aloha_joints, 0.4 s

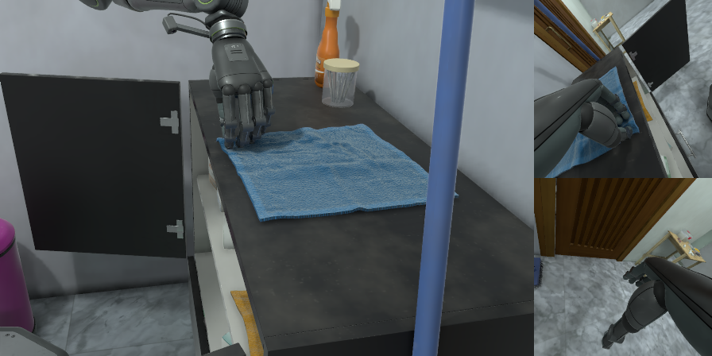R joints 20 36 83 34 -66 2, 687 -495 870, 0 0 -100, 100 0 0, 114, tips 18 -13 147, 25 124 148, 5 125 149, -15 125 145, -33 123 122. L joints -11 43 109 65 -61 -38, 429 429 820, 3 -2 -100, -74 67 -4, 14, tips 18 -39 148, 25 -72 150, 5 -70 150, -15 -71 145, -33 -72 130. Torso joints 833. Camera 856 -268 1162, -40 79 -46, 88 47 4
[-0.199, 0.744, 1.905, 1.131, -1.058, -0.664, 0.13, 0.018, -0.039, 0.148, 0.025, -0.072, 0.150, 0.005, -0.070, 0.150, -0.015, -0.071, 0.145, -0.033, -0.072, 0.130, 0.352, 0.621, 1.444, 0.598, -1.158, 0.032, 1.00, 0.018, -0.013, 0.147, 0.025, 0.124, 0.148, 0.005, 0.125, 0.149, -0.015, 0.125, 0.145, -0.033, 0.123, 0.122, 0.833]

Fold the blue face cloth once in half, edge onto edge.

[-0.199, 0.742, 1.900, 1.132, -1.057, -0.669, 0.00, 0.018, -0.046, 0.148, 0.025, -0.061, 0.149, 0.005, -0.060, 0.149, -0.015, -0.062, 0.145, -0.033, -0.062, 0.130, 0.353, 0.621, 1.443, 0.598, -1.159, 0.033, 1.00, 0.018, -0.013, 0.147, 0.025, 0.124, 0.148, 0.005, 0.125, 0.149, -0.015, 0.125, 0.145, -0.033, 0.123, 0.122, 0.833]
